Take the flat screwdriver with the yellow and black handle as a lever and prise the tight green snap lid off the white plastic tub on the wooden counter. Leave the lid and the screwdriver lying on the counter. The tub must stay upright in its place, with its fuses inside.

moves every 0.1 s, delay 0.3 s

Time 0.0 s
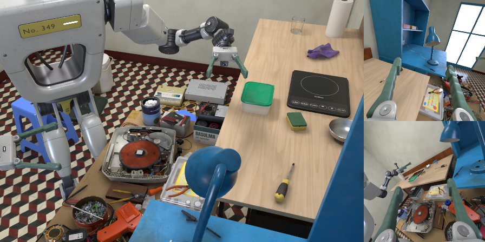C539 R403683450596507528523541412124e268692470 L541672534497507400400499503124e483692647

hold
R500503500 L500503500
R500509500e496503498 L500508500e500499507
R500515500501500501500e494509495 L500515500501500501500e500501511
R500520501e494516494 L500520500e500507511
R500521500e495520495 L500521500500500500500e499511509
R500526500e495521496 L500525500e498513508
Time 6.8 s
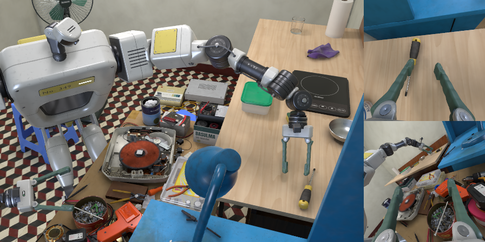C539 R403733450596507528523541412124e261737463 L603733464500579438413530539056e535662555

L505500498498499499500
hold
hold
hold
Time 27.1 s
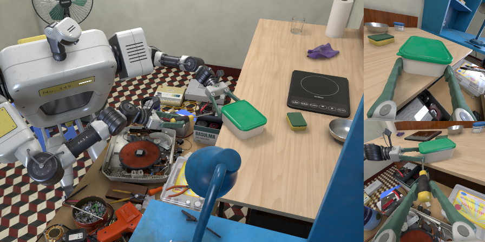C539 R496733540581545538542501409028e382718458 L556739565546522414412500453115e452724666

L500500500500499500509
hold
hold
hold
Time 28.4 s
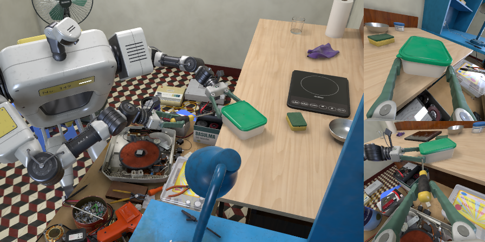C539 R496733540581545538542501409028e382719458 L556739565547522414412500452121e452724666

L500500500500500500495
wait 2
R505501501500500499500
R510502502
R513503504500499499500e505503508
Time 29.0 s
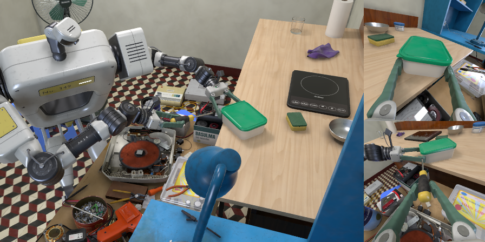C539 R496733540581545538542501409028e382719458 L556739565547522414412500452116e452724666

R512502504
R511501503
R509500504
R508500503
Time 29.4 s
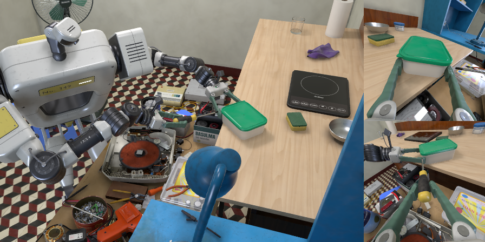C539 R501734542581544539543501410028e384719461 L556739565547522414412500452116e452724666

R508500502
R506500501
R504501499501500499500
R502509499503500494500
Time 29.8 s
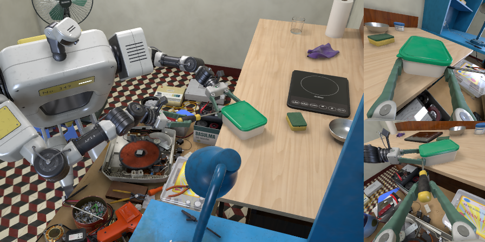C539 R504734543581544539543501410028e386718463 L556739565547522414412500452116e452724666

R502517499505500489500 L500500499
R502522501506500486500
R503522501507500486500
R504522502507501486500
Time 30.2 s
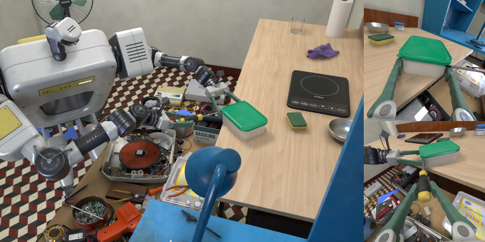C539 R506737543583539541544501410028e382724463 L556739565547522414412500452115e452724666

R505521502506501487500
R506521503506501487500
R506519502506500488500
R504513502503501493500
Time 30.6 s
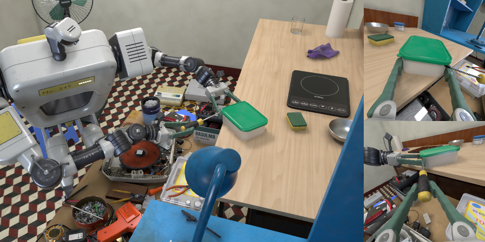C539 R508746544589516543544501410028e374738469 L556739564547522414412500452115e452724666

R501505501
hold
hold
R490501495
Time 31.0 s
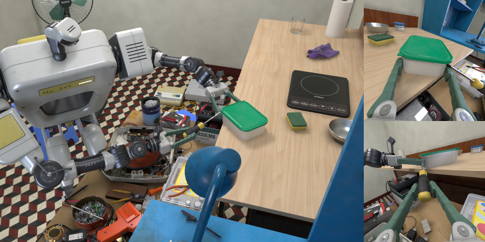C539 R510752545590500543543500410028e372744475 L556740564547522414412500452115e452724666

R481499490
R477487484500500500500
R481475480500502501500 L500500501500501500500
R495471470500505505500 L505500508500503500500
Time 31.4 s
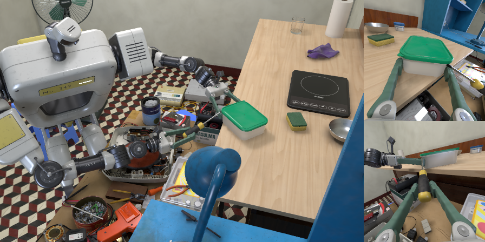C539 R507753543590502543543500410028e369745472 L556740564547522414412500452115e452724666

R510473461499509508500 L511501515500506500500
R520474455498511510500 L514501519500507500500
R523476454498512510500 L515500519500507500500
R523478454499512510500 L514500518500507501500
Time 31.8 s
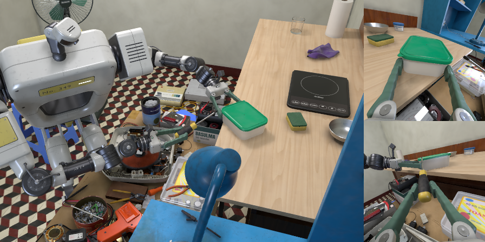C539 R502743533592506538538502407028e366740462 L557739567544522413411500455115e455722667

R523481453499512510500 L514500518500507500500
R523486450498512510500 L514500519500507500500
R522490449498511509500 L514500519500507500500
R521496448499511509500 L514500518500507500500
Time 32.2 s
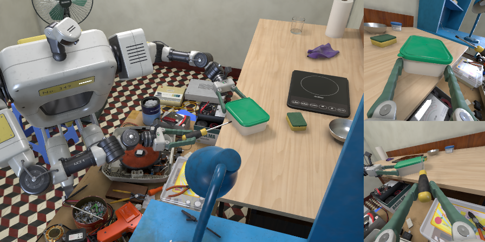C539 R512733513595521521521504402028e373729457 L563740574534522408406500465114e465714669

R521501448499511509500 L514500518500508500500
R520505448498510508500 L514500518500508500500
R519507449498510507500 L515501518500507500500
R518511455499509507500 L514500518501507500500
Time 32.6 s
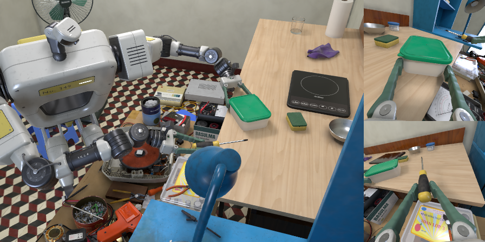C539 R521730491594535506505504400028e380718455 L569739583523522405403500476114e476706669

R517515464499507506500e516488512 L514500518501507500500
R514518478499504503500 L515500518500508501500
R511519490 L515500517500508500500
R509518497 L515500517500508500500
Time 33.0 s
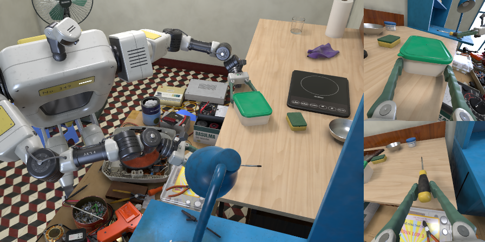C539 R529734471589545493491502400028e387710458 L575739590512522403401500488114e490695666

R507516498e505506510 L514501517500507500500
R504510500e503506508 L515501517500507500500
Re501504504 L514501517500507500500
L512500513500506500500
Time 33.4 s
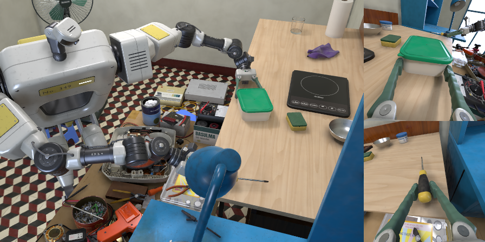C539 R534742466588546491489501401028e390711463 L582739598500522402400500500114e506687656

L508500508501504500500
L506500506500503500500
L505500507500503500500
L505500506
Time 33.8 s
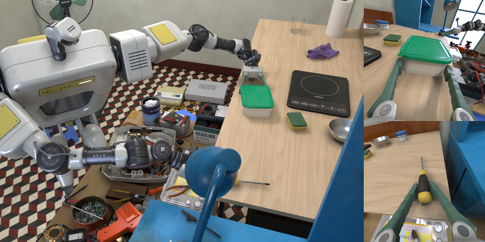C539 R535744467588546490489501401028e390712464 L587739605491521403400500510114e518688644

L505501505500501500500
L503501504499501500500
L503500503
L502500502501501500500e506513488
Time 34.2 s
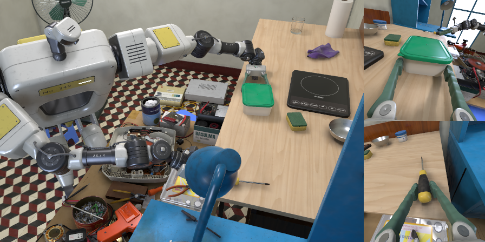C539 R535744467588546490489501401028e390712464 L589740607487522403401500513114e521694638

Le504509491
hold
hold
R500500501
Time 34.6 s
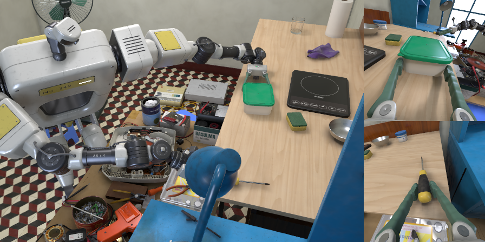C539 R535744467588546490489501401028e390712464 L590739608485522404401500515114e523699633

hold
hold
R500500500500500500524 L500500500500500500510
hold
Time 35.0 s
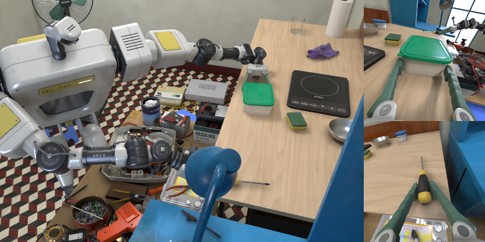C539 R535744467588546491489501401028e390712464 L590740608485522404401500515114e523699633

hold
hold
hold
hold
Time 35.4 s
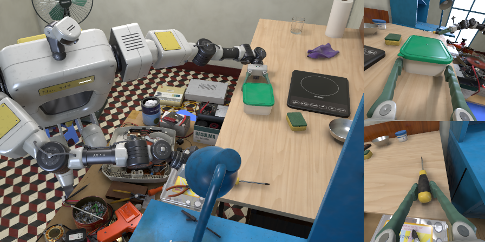C539 R535744467588546491489501401034e390712464 L590740608485522404401500515124e523699633

hold
L500501502499499500500e499498503
L501501504499497501500e495496511
L501500505500496501500e492491517
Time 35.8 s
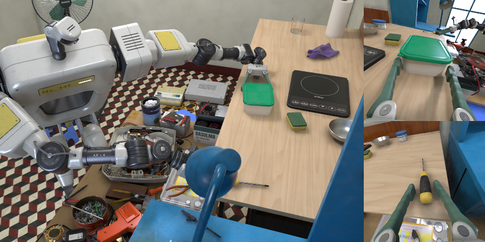C539 R535743467588546491489501401052e390712464 L590740608485522404401500515124e523699633

L501498505500496500500e490487518
L501498505500496499500e491489516
L501499505500496500500e491494514
L502499505500496500500e491496513
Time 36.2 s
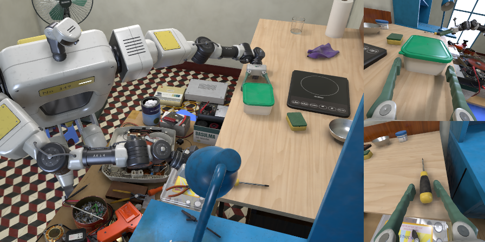C539 R535743467588546490489501401052e390712464 L590740610489521403401499511124e520696638

L502499505500496500500
L501499505500496500500
L501499505500496500500
L501499506500496500500
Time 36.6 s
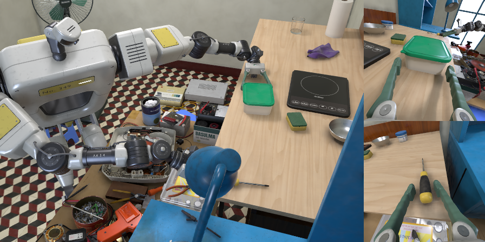C539 R535743467588546490489501401052e390712464 L591739612495522402400500505124e517693644

R497498500 L503497507499494503460
R489492501 L508494512497488512460
R481484502 L512490514494484522460
R477480503 L512489511493485529500
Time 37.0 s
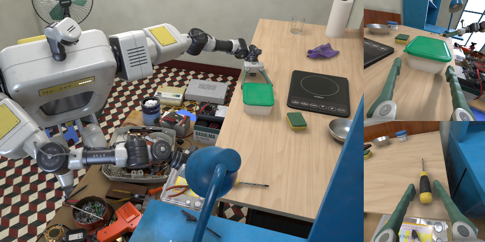C539 R535743467588546490489501401052e389712463 L591739614501522402400499499124e513692649

R477480503500500500533 L513490506493488532460
R478481502 L514491503492490534460
R477478502 L514492501492490534460
R473473503 L513494498493491534464
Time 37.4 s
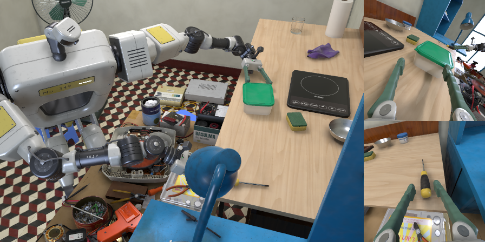C539 R526737468588546490489500401052e383715456 L596734619514516402408465481094e512692650

R470469504 L511496496493493534500
R471471503 L510498492493494535500
R476476503 L510499490493495534500
R484484502 L510500491494495533500
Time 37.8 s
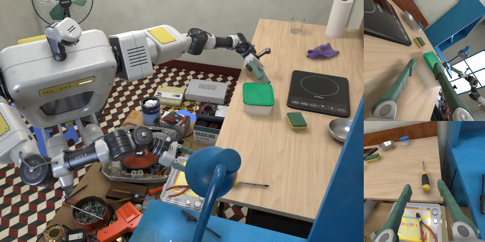C539 R516727469588546490489500401085e377715450 L601731619520514403440423477037e517692644

R491491501e500501501 L509500491494496530500
R497496500 L507501490496497522500
L506501488498498513500
L505501487499499506500
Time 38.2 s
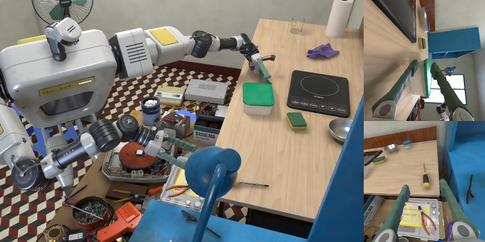C539 R507718470588546490489500401085e374715448 L605731616521514403486402483036e521693639

L503502487
L502502488
L502502490500500500464
L501501494
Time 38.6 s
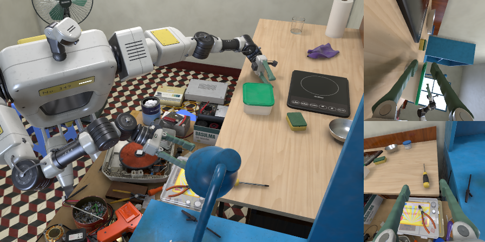C539 R506717470588546490489501401085e375715448 L607731610520514403504401487036e522692637

hold
hold
hold
hold
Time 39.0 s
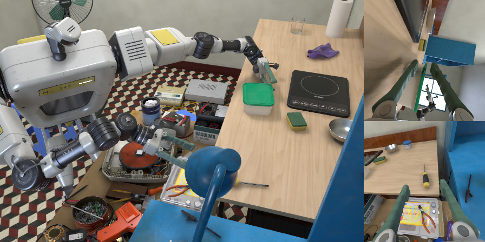C539 R506717470588546490489501401085e375715448 L608732607520514403504401487025e522692637

hold
R500500500
hold
hold
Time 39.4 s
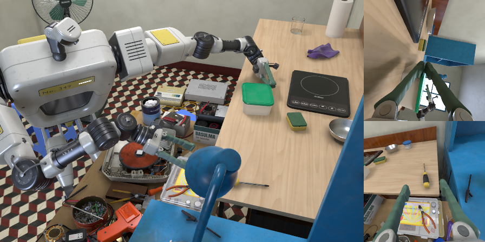C539 R506717470588546490489501401085e375715448 L608732607520514403504401487001e522692637

L500489500499499499500
L500478499497499499500
L498475496498498499500
L496477492500497500500e503483500
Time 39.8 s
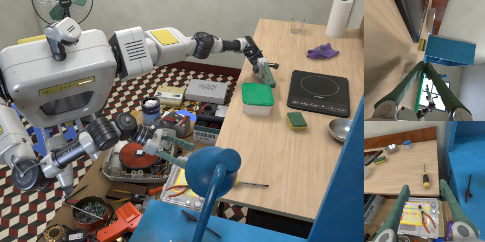C539 R506717470588546490489501401085e375715448 L608730607521513403503401488001e522692637

L495483490501497501500e501486502
L495489490501499501500e499492502
L495494490501499501500e496498507
L495497490501499501500e488506516
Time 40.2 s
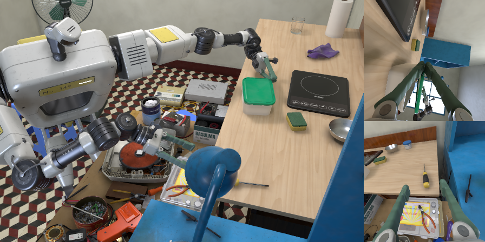C539 R506717470588546490489501401085e375715448 L607721604526513404504401488000e523685637

L494494492501499501500e481513523
L493493493502499501500e477521523
L493494493503499500500e478525520
L494494492502498500500e476532515
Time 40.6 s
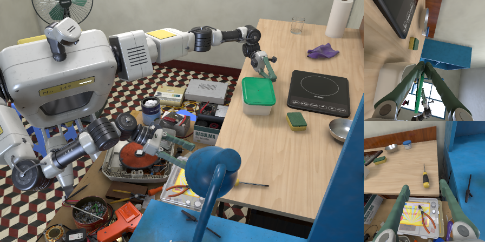C539 R506717470588546490489501401085e375715448 L605719600527514405505401487001e519687643

R500500500 L494494489502496501500e474541511
L492495486502494501500
L491495485502494500500
L491495484501495500500
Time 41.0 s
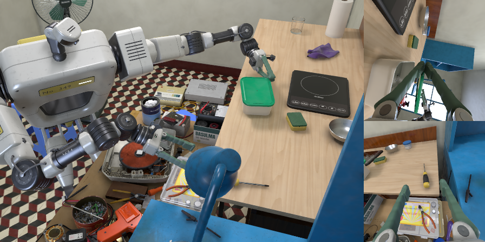C539 R506717470588546490489501401085e375715448 L602716597531518407506402483001e509701650

L489496480501494501500
L487497476501492501500
L484497473501491501500
L483497471501490501500e475529497
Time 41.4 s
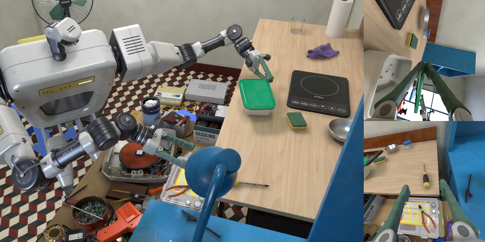C539 R506717470588546490489501401085e375715448 L599715589539521410509402480001e500718650

L485497473501491500500e475518504
L488497480501494500500e482508506
L492498489500497500500e490504504
L497499495500499500500
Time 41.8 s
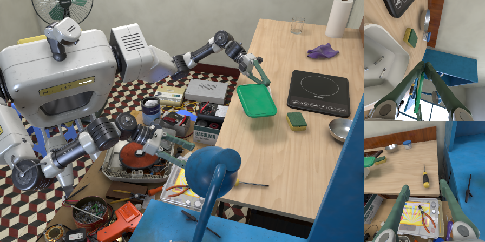C539 R506717470588546490489501401085e375715448 L592713578552524418513403480001e490730648

hold
hold
hold
Le498498503
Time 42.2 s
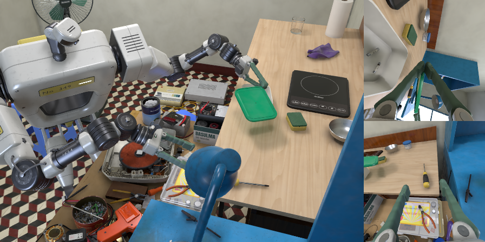C539 R506717470588546490489501401085e375715448 L590713575554525420514403480001e487731649

Le494492510
Le492485516
Le491483517
Le491483517
Le492482516
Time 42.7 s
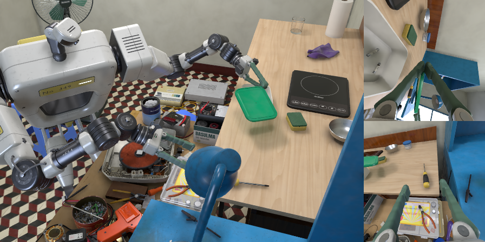C539 R506717470588546490489501401085e375715448 L590713575554525420514403480001e485728653

Le492481515
Le493480514
Le493480514
Le494479513
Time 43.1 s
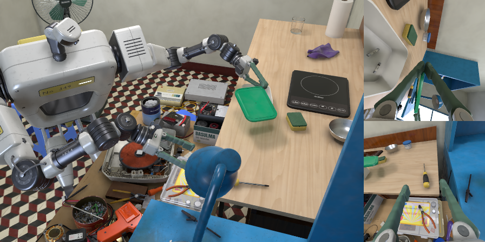C539 R506717470588546490489501401085e375715448 L590713575554525419514403480001e482720660

L500500500e494479512
Le495478511
Le496478510
Le497477509
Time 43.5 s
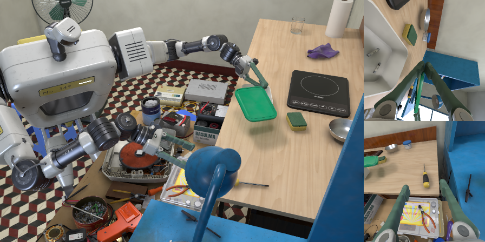C539 R506717470588546490489501401085e375715448 L590713575554525420514403480001e480710666

Le498477508
Le498477507
Le500476506
Le500477505
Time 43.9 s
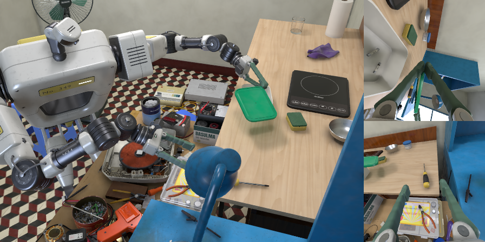C539 R506717470588546490489501401085e375715448 L590713575554525419514403479001e479700669

Le500477504
Le501476503
Le502478501
hold
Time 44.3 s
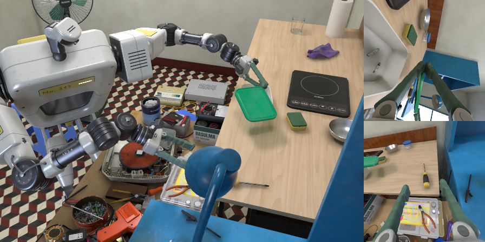C539 R506717470588546490489501401085e375715448 L590713575554525419514403479001e479690672

hold
hold
hold
L493502489499496500500
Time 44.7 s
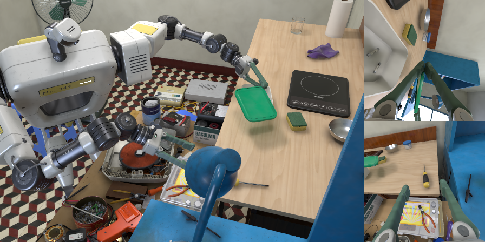C539 R506717470588546490489501401085e375715448 L590713575554525419514403480001e479685672

L486503477499491499500
L480504465499487499500
L477505459499486499500e504514496
L476505457499486499500e513515492
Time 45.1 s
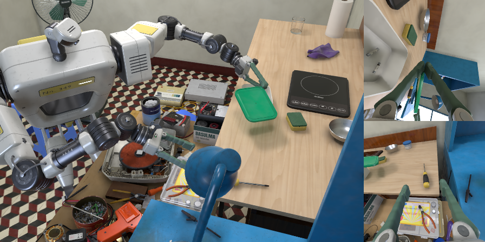C539 R506717470588546490489500401085e375715448 L589714572557524421514403481001e478687672

L477506460499486499500e520518488
L480511466499487500500e523523485
L484516473499489500500e522528482
L488523480500491500500e518534480
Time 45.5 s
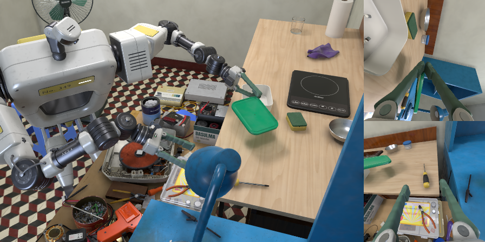C539 R506717470588546490489501401085e375715448 L579716555572522435516402485001e482694670

L493530489501494501500e507535484
L497534496501497501500e499530488
L499530500501499502500
L500523500501499502500
